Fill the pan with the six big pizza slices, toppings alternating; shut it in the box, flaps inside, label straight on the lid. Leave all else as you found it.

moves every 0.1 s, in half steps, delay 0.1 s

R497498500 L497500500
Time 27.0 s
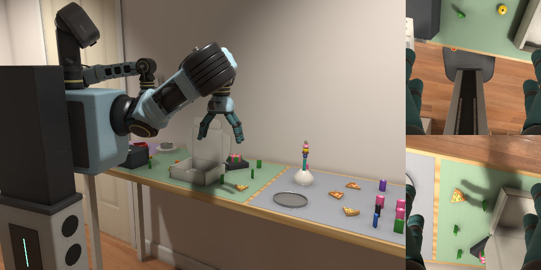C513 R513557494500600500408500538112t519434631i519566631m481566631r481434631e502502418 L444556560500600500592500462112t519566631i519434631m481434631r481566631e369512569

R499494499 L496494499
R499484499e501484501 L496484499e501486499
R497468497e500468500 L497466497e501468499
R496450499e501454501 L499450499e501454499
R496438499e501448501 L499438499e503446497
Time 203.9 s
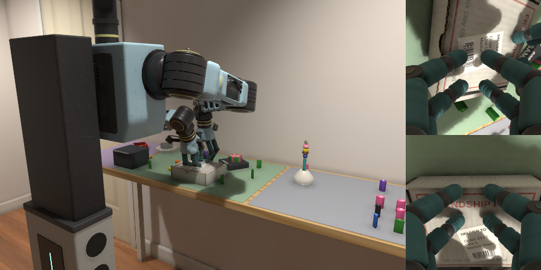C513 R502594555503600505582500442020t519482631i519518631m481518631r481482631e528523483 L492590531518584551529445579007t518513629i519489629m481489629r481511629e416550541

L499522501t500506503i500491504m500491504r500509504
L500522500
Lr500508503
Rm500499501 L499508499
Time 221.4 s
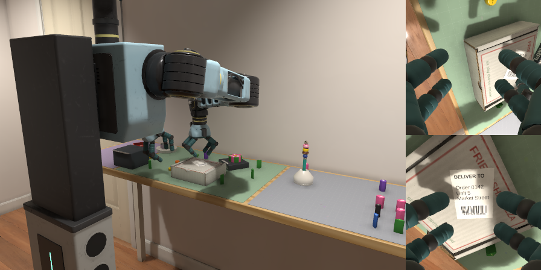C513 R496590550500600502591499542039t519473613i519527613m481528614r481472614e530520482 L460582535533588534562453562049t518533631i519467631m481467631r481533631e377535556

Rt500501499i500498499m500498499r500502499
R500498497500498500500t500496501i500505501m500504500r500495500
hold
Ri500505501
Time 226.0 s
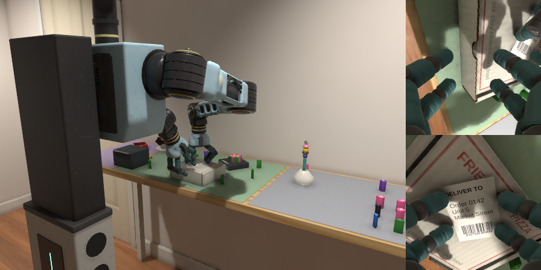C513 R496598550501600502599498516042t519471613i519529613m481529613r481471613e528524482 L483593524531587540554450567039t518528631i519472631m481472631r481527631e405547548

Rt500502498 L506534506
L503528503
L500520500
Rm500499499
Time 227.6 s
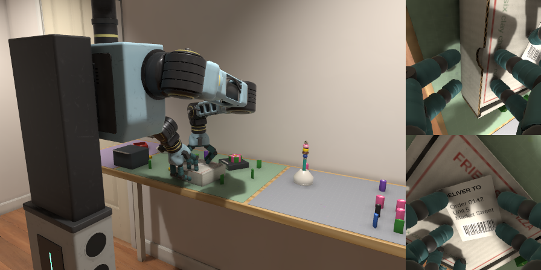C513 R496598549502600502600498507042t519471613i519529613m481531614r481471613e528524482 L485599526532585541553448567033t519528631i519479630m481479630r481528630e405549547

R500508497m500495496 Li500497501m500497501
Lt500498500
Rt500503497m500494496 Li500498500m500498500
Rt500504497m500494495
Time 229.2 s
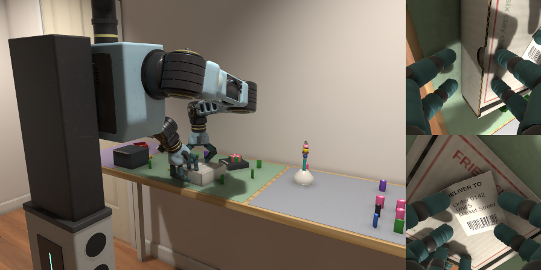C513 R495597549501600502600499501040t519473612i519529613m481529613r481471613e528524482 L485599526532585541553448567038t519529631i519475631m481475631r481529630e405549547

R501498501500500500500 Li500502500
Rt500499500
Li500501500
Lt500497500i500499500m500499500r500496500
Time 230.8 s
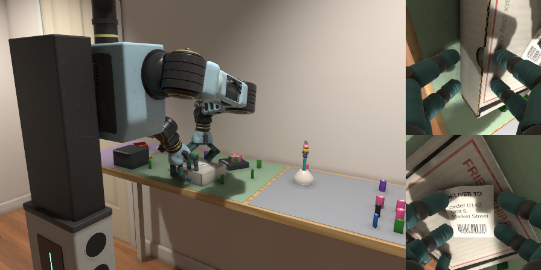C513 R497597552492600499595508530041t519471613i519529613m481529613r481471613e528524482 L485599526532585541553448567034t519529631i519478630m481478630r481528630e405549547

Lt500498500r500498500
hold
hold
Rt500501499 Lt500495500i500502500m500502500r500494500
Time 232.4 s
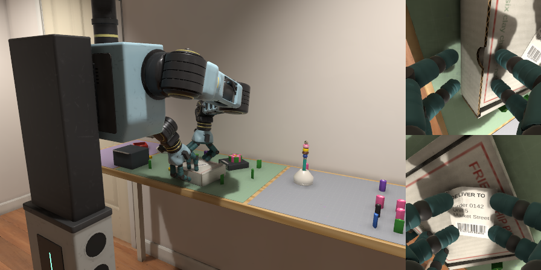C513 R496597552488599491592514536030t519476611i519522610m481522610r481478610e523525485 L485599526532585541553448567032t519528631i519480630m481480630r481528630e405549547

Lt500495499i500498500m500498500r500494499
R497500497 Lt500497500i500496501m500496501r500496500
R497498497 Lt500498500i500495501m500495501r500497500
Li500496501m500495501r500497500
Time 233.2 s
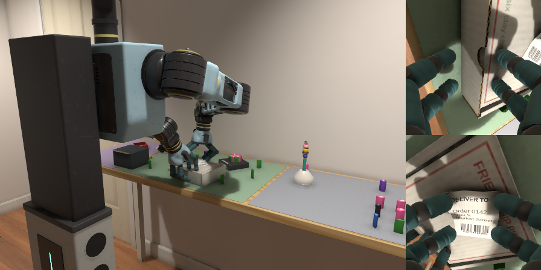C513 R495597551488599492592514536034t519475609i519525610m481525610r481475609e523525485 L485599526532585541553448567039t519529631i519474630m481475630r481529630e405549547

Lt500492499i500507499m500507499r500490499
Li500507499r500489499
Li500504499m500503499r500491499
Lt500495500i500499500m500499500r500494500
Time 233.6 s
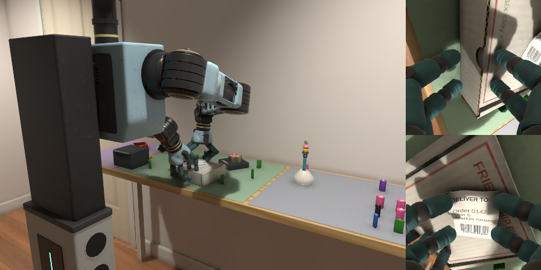C513 R495597551488599491592514536034t519475609i519525610m481525610r481475609e523525485 L485599526532585541553448567031t519528630i519480629m481481630r481527630e405549547

Lt500497500i500496501m500496501r500496500
R501498499 Lt500498500i500495501m500495501r500497500
R501494499 Li500495501m500495501r500497500
R503492497t500498501 Lt500498500r500498501
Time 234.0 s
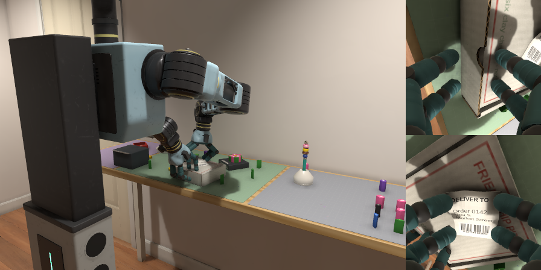C513 R495597551488599492592514536034t519475609i519525610m481525610r481475609e524525485 L485599526532585541553448567035t519529631i519477630m481477630r481528630e405549547

R503490497 Li500497501m500497501
R503490497 Lt500496500i500500501m500499500r500496500
R503490497 Lt500495500i500502500m500502500r500494500
R504490496t500500499 Li500503499m500503499r500493499
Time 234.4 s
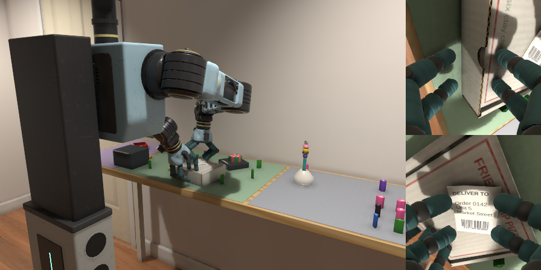C513 R495595551488599492592514536035t519474610i519525610m481525610r481475609e524524484 L485599525532585541553448567038t519530631i519475631m481475631r481529631e405549547

R504490496t500501500
Li500500499m500501500r500495500
Lt500497499i500498500m500499500r500496500
Lt500497500m500498501r500497501
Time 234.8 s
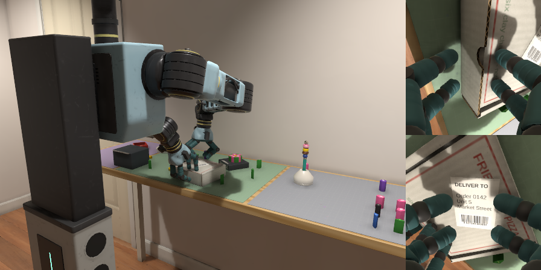C513 R496594550488599492592514536034t519475610i519525610m481525610r481475609e525524484 L485599526532585541553448567036t519529631i519477630m481477630r481528630e405549547

Lt500498500i500498501m500497500r500497500
hold
R501500499 Lt500497500m500499500
Lt500495500i500502500m500502500r500494500
Lt500494499i500504499m500504499r500492499
Li500504499m500504499
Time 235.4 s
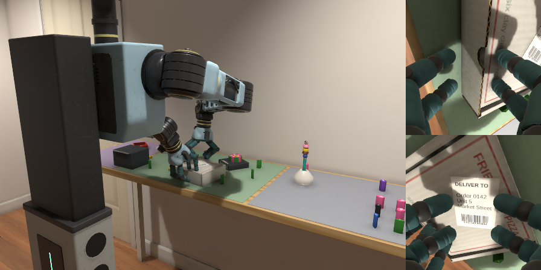C513 R496594550488599492592514536034t519475610i519525610m481525610r481475609e525523484 L485599525532585541553448567038t519529631i519475631m481475631r481529631e405549547

Li500502500m500502500r500494500
Lt500496500i500499500m500499500r500496500
R501500499 Lt500497500i500497501m500497501r500497500
Lt500498500
Li500497501m500497501r500498501
Li500498500
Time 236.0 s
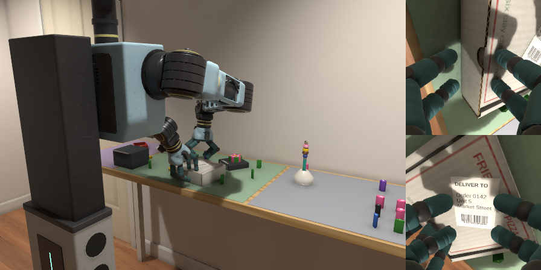C513 R496594550488599492592514536034t519475610i519525610m481525610r481475609e526523484 L485599526532585541553448567038t519529631i519475631m481475631r481529630e405549547

R500500500501500499500t500496503i500504503m500504503r500496503 L500506500r500497500
R500500497504500496500 L500500500t500496500i500501500m500501500r500496500
R500500497506500494500m500503503r500497503 L503494500i500503499m500503499r500494499
L503488497t500495499
R499500496504500496500 L507486493t500497500i500501500m500501500r500496500
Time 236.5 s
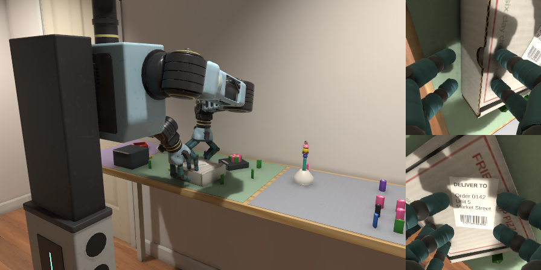C513 R496594550490599493593512536040t519472613i519528612m481528612r481472612e526523483 L485599526532586540553449567037t519528631i519475631m481475631r481528630e405549547

R500500494506500494500 L511488486t500499500i500499500m500499500r500499500
R499504493508500491500 L514494486t500503501i500495501m500495501r500504501
R499508493508500489500 L513502487r500504501
R500512494508500489500 L508510491t500502500
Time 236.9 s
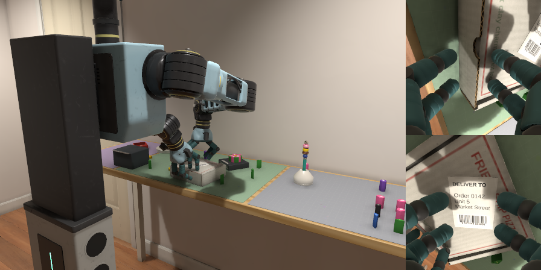C513 R496594550493600496593508536041t519471613i519528613m481529613r481471613e528523483 L486597524531586540554450568034t519526631i519475630m481475631r481525630e407548546

R500512494507500490500 L504514496
R500512494507500493500 L500516497
R499512496506502494500 L499514499
R499510496 L499514499
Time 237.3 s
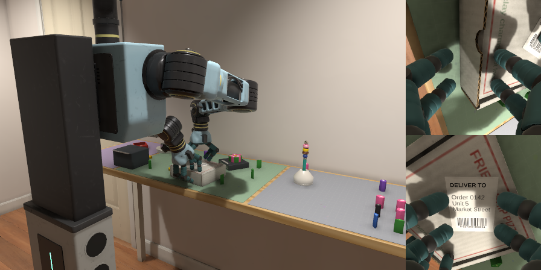C513 R497596550499600501593500536041t519471613i519528613m481529613r481471613e529523482 L488599523531586540553449568040t519529631i519472631m481472631r481529631e408549545

hold
Lr500498500
Lt500497500
Lr500497500
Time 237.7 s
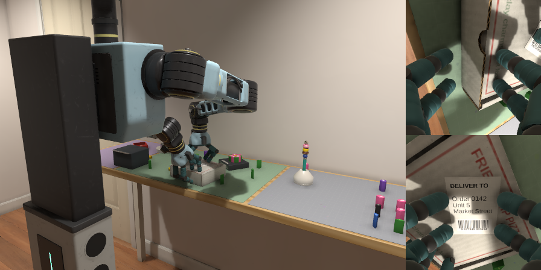C513 R496598549500600502593499536041t519471613i519528613m481529613r481471613e529523482 L487599523532586541553448567042t519530631i519472631m481472631r481530631e408549545

hold
R500500500 Lt500496500r500496500
R501504501500498500500
R503506500
R503508500 Lt500495500r500495501
R501506499
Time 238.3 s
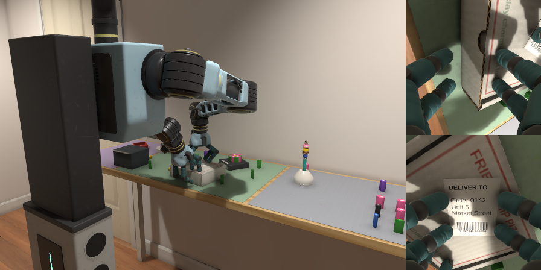C513 R497598549500600502593499536041t519471613i519528613m481529613r481471613e528524482 L487599523532586541553448567041t519530631i519472631m481472631r481530631e408549545

R500506500
Lt500495500r500495500
hold
R500506500500500500500 Lt500494500r500494500
Ri500501501
Rm500501501
hold
Lt499494499r500494499
Rt500502499i500497499m500497499r500503499
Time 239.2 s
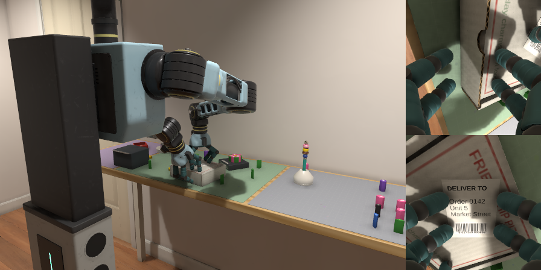C513 R497599549501600502593498536041t519471613i519528612m481528612r481471613e528524482 L488599523532585541553448567041t519529632i519472631m481472631r481529632e408549545

Rt500505498i500493497m500493497r500507497
Rt500507497i500489495m500489495r500511495 Lr500494499
R501504499t500505498i500493497m500493497r500508497
Lt500494499
R501504499i500493497m500493497
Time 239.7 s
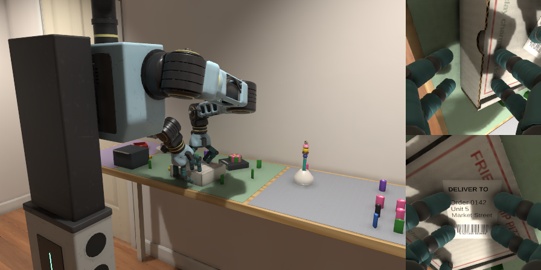C513 R496599550501600502593498537036t519473612i519525611m481525611r481474612e528524482 L488599523532585541553448567040t518528631i519472631m481472631r481528631e408549545

R501506499t500508496i500488494m500488494r500513494
Rt500512494i500483491m500484491r500517491
R501508499m500483491
Ri500482490m500488494
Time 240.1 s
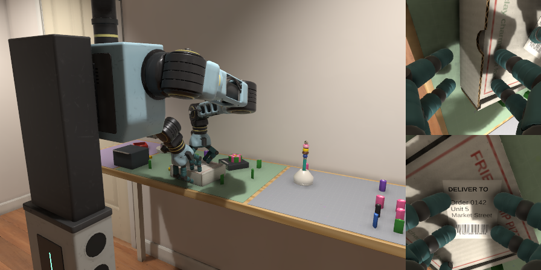C513 R496599549501600502593498537036t519474611i519526611m481521609r481475611e528524482 L488599523532585541553448567040t519528631i519472631m481472631r481528631e408549545

Rt500510495i500482491m500498501r500514493 Lr500493500
Rt500508496i500484492m500504504r500512494 Lt500493499
Rt500507497i500486493m500506504r500510495
Rt500506497i500487494m500505503r500508496 Lr500493499
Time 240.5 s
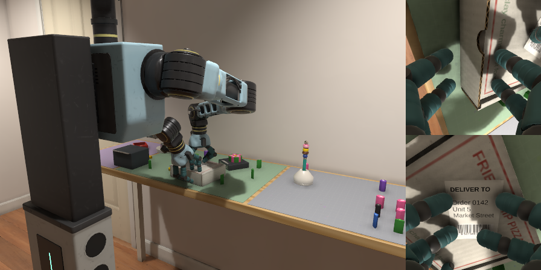C513 R496599549501600503593498536036t519475611i519527611m481513606r481476611e528524482 L488599523532585541553448567040t519528631i519472631m481472631r481529631e408549545

Rt500505498i500488495r500507497
Rm500502501
Rt500504499i500491497r500505498
R504504499499500501500t500501499i500497499m500500499r500502499 Lr500493499
R503502500t500499501i500501501r500499501
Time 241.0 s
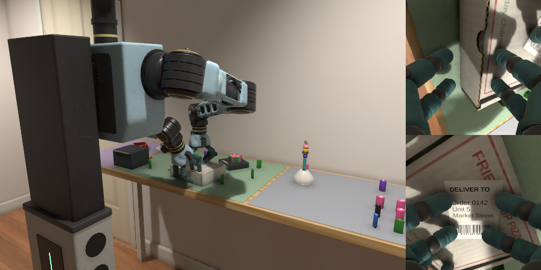C513 R496599549501600502593498536036t519474611i519526611m481516608r481476611e528524482 L488599523532585541553448567040t519528631i519472631m481472631r481528631e408549545

R503498500t500498502i500502502m500503499r500498502
R501496499499500501500t500497503i500503503m500503500r500498503 Lr500493499
R501494499
Rr500498502
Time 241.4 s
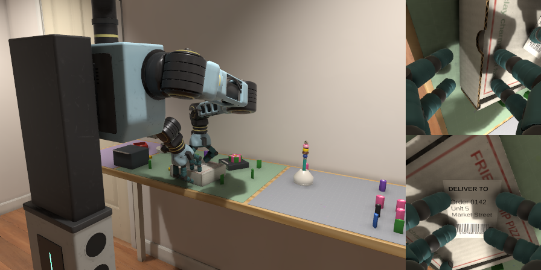C513 R496599550500600502593499537040t519472614i519528612m481518607r481475613e528524482 L488599523532585541553448567040t519528631i519472631m481472631r481528631e408549545

Ri500502501
R500500497i500502501
R500504497t500502498i500502501r500497501
R500506497
R500508497i500502501
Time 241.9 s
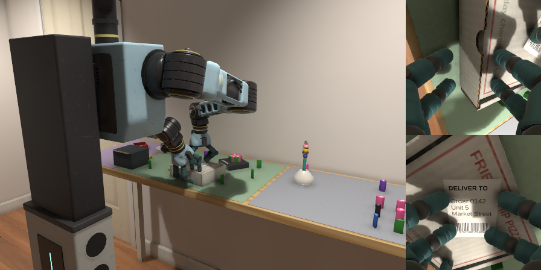C513 R497598550500600502593499537040t519472613i519529613m481518607r481475614e528524482 L488599523532585541553448567040t519528631i519472631m481472631r481528631e408549545

R500510497r500496501
hold
hold
R500506497t500498502i500507505m500506502r500491505 Lr500493500
R500502497t500494505i500512508m500514510r500485508
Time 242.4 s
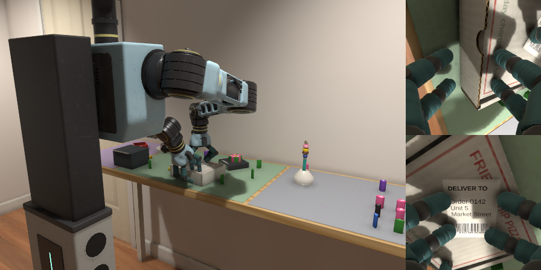C513 R497599550500600502593499536039t519473612i519528612m481519607r481474613e528524482 L488599523532585541553448567040t519528631i519472631m481472631r481528631e408549545

R500500497t500493505i500514509m500514510r500482508
R500500497t500495503i500515508m500511507r500479507
R501504499i500515507r500479505
R503506500i500514504r500484502
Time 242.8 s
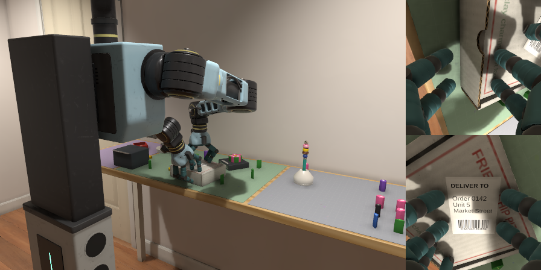C513 R496597549500600502593499537051t519466617i519533619m481532617r481463620e529523482 L488599523532585541553448567040t519528631i519472631m481472631r481528631e408549545

Ri500514503 Lt499494499
R503508500t500506495i500500497m500494495r500505496
Ri500496495r500510494
Ri500494494r500511494 Lt500494499
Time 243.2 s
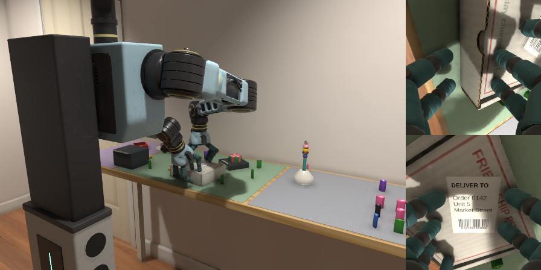C513 R496597549500600502593499537051t519469615i519536619m481531615r481459621e529523482 L488599523532585541553448567040t518528631i519472631m481472631r481528631e408549545

Ri500493494r500509494 Lr500493499
Ri500499500r500502499 Lr500493499
Rt500502499i500497500m500496499r500504500
Rt500499500i500498499m500501500r500503497
Rt500499500i500498498m500501500 Lt500495500
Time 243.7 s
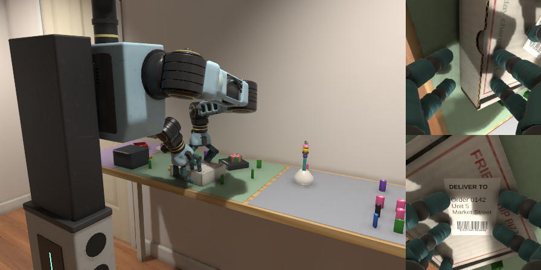C513 R496598549500600502593499536041t519473612i519529615m481526612r481469616e528523482 L488599523532585541553448567039t518527631i519472631m481472631r481528631e408549545

hold
hold
R501504499
R501506499500500503500
R501508499 Lt500496500
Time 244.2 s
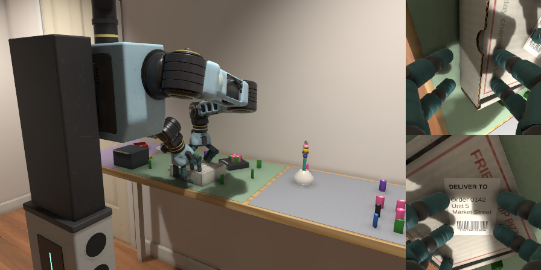C513 R497598549500600502593499536040t519472612i519528613m481528612r481472612e528524482 L488599523532585541553448567039t518528631i519472631m481472631r481528631e408549545

R501508499
R500508500
R500510500
Rm500501501 Lr500493499
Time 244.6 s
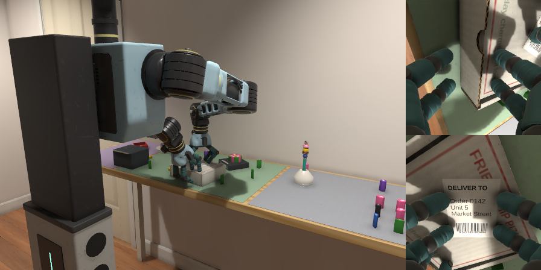C513 R497599549499600502593500536040t519472612i519527612m481527612r481472612e528524482 L488599523532585541553448567040t518528631i519472631m481472631r481528631e408549545

Ri500501501
hold
Rm500502502 Lt500496499
Ri500502502
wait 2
R499510499m500503502
R497510497
R494512497i500503502m500503503
Rt500502500i500498500m500498500r500502500
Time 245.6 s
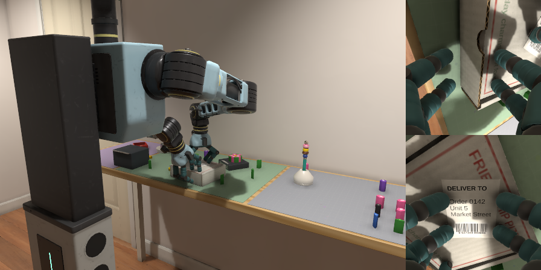C513 R497599549500600502593499536039t519472612i519527612m481527611r481472612e528524482 L488599523532585541553448567040t518528631i519472631m481472631r481528631e408549545

R494514497499498504500t500504498i500494497m500494497r500507497
Rt500507497i500488495m500489495r500511495 Lt501496500
Rt500508496i500487494m500487494r500513494
R497512497t500508496
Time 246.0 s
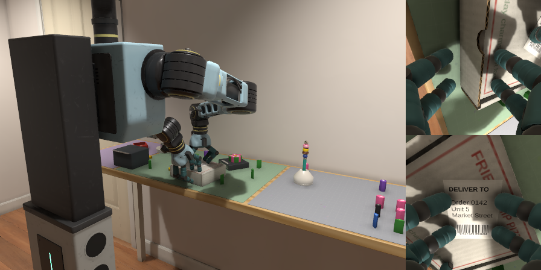C513 R496599549499600502593500537036t519474611i519526610m481526610r481474611e528524482 L488599523532585541553448567040t519528631i519472631m481472631r481528631e408549545

Rt500509495i500487494m500487494r500513493
R497512497499500501500t500508496i500488495m500488495r500511494
Rt500507497i500489496m500489496r500510495
Rt500506497i500490497m500490497r500509496 Lt500496500
Ri500491497m500491497r500508496
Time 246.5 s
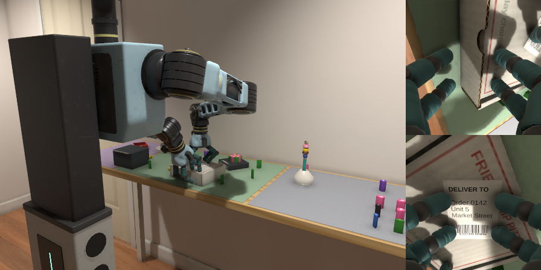C513 R496599549499600502593500537036t519474611i519526610m481525610r481475611e528524482 L488599523532585541553448567040t519528631i519472631m481472631r481528631e408549545

Rt500507497i500490496m500490496r500510495
Rt500511495i500484493m500484493r500516492
R499512499t500512494i500483492m500483492r500517491 Lr500492499
Ri500483491m500483491
Rr500517490
Lt499495500
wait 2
R499510499
R500506500i500484492m500484492r500516491
R500504500500500500500
R500500500
R500498500
R500496500500500500500
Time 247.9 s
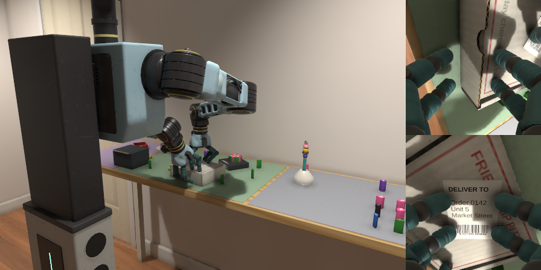C513 R496599549499600502593500537036t519474611i519525610m481525610r481475611e528524482 L488599523532585541553448567040t519528631i519472631m481472631r481528631e408549545

R500494500
R500492500
Lt500496499
R499498499t500497501i500500499m500501500r500500499
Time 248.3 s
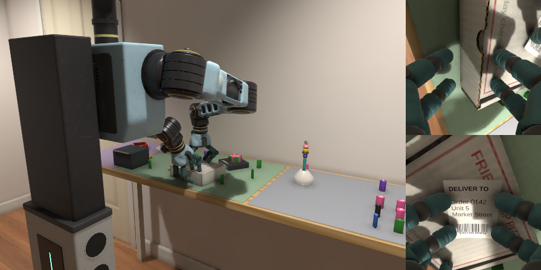C513 R496598549500600502593500537032t519477610i519525610m481524610r481475611e528524482 L488599523532585541553448567040t518528631i519472631m481472631r481528631e408549545

Rt500492503r500498499
Ri500502500
Ri500502500
hold
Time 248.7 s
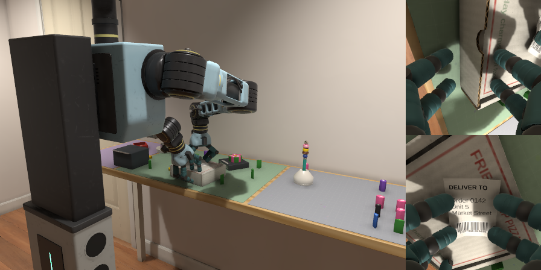C513 R496598549499600502593500537033t519476610i519525609m481523609r481476609e529524482 L488599523532585541553448567039t519528631i519472631m481472631r481528631e408549545

Ri500500501r500498500 L500500500500500500500t500497500r500493500
hold
Lr500494500
Rr500498501
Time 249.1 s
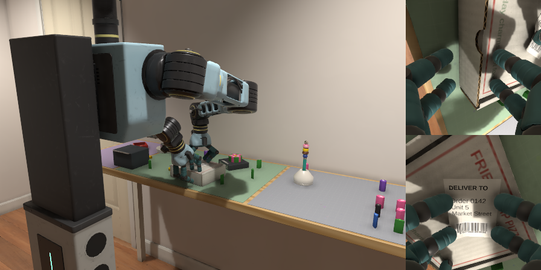C513 R496598549499600502593500537034t519475610i519525610m481525610r481475609e529524482 L488599524533585541552447567038t519526631i519472631m481472631r481526631e408549545

L499502496t500499500r500496499
R500498497 L497504494497500503500t500503500i500497500m500497500r500500499
R500498497501502496500 L494506492496502504500t500504500
Rt500501499i500499499m500499499r500501499 L493508493494502506500t500504500i500498500m500498500r500501500
